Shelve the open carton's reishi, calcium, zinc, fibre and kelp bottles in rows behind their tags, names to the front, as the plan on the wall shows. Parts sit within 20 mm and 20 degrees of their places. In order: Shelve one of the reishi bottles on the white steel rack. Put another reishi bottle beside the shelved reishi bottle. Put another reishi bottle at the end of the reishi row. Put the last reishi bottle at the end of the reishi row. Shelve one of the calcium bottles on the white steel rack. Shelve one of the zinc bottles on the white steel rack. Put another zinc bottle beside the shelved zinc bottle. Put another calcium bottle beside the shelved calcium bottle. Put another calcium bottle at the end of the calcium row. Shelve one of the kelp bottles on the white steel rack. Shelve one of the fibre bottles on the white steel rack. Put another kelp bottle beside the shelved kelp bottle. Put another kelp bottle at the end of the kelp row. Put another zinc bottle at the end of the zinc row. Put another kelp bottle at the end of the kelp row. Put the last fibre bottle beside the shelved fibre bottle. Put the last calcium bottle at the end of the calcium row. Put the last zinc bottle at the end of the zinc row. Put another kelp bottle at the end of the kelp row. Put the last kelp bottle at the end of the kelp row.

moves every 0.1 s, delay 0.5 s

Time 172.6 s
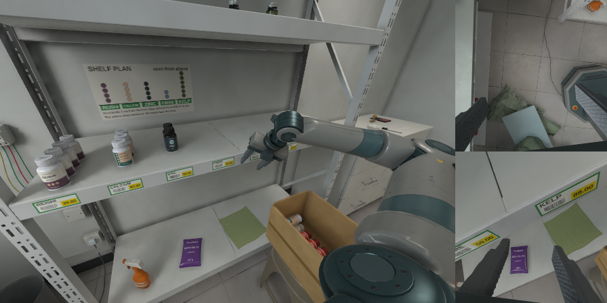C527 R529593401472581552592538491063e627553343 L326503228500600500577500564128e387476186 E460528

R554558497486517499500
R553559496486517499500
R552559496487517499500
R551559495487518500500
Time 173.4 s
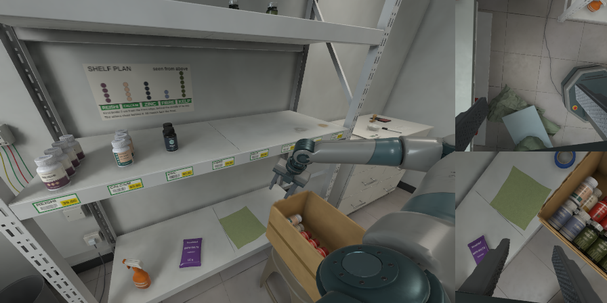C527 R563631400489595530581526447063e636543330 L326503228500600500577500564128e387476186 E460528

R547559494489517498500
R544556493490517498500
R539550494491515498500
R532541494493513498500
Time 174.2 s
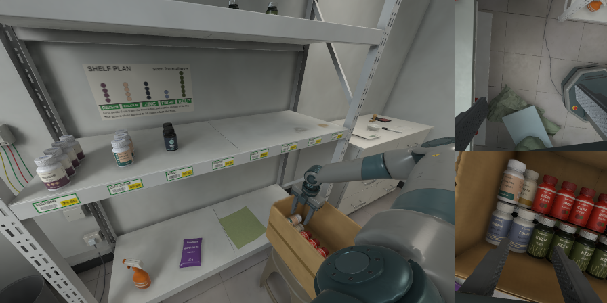C527 R593669397498600506555506416063e632549336 L326502228500600500577500564128e387476186 E460528

R501499499
hold
hold
hold
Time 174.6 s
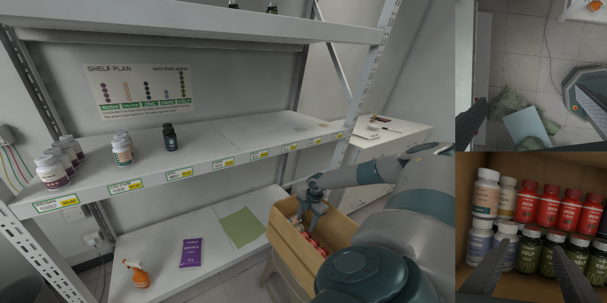C527 R600679396500600500546501411063e630554339 L326502228500600500577500564128e387476186 E460528

hold
R499498499
R498498498
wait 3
R501508500499500502482
R502518501498501504500
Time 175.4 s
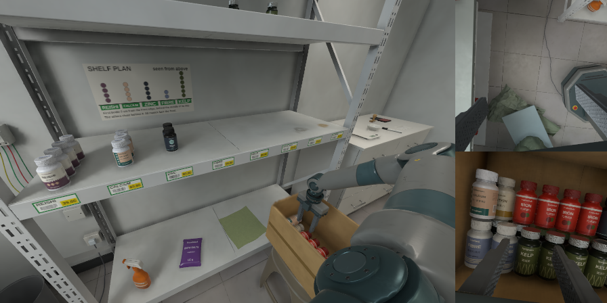C527 R601679396500600501545500411063e630554340 L326502228500600500577500564128e387476186 E460528

R503531501496502507500
R504539502496503508500
R503544501496502508500
R502543501497502507500
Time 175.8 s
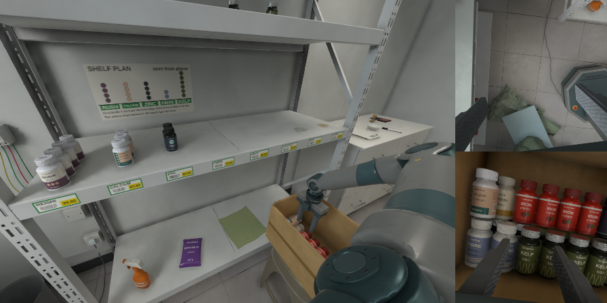C527 R600679396500600501545500411062e630554339 L326502228500600500577500564128e387476186 E460528

R500539500
R499533499
R498526498
R498521498
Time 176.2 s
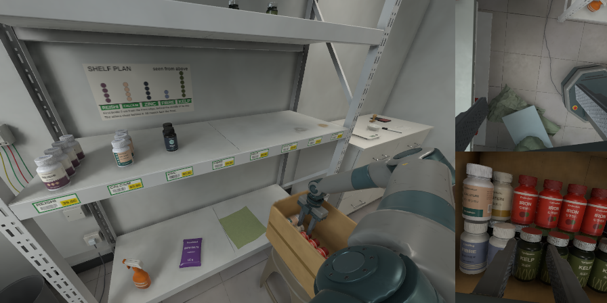C527 R601689396493600496543500410045e628559342 L326502228500600500577500564128e387476186 E460528

R498517498
R498515498
R498514499
R497513499500500501500
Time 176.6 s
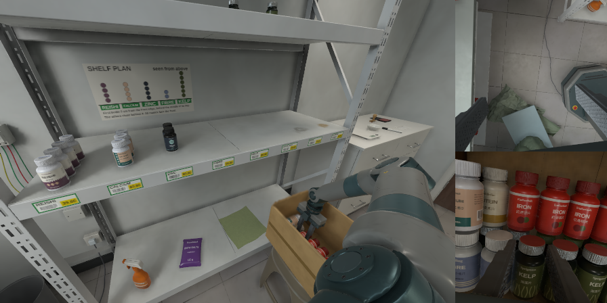C527 R601701396488599494542500409045e623569346 L326502228500600500577500564128e387476186 E460528

R498509499
hold
R499501500
hold
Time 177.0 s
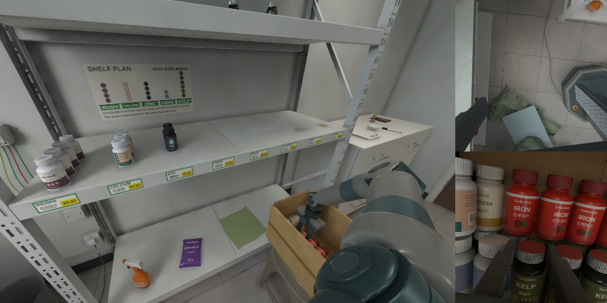C527 R601707396488599494542500409044e621573348 L326502228500600500577500564128e387476186 E460528

R499499500500500500460
R499499500500500500460
R500499500500500500460
R500499500501500500490
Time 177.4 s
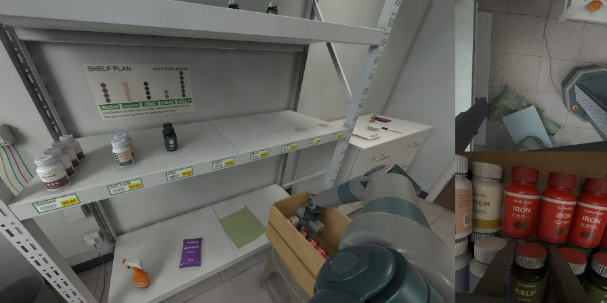C527 R600710396487599494542500409044e620576349 L326503228500600500577500564128e387476186 E460528

R500499500501500500490
R501497500501500500490
R503494501
R504488501
R504480501
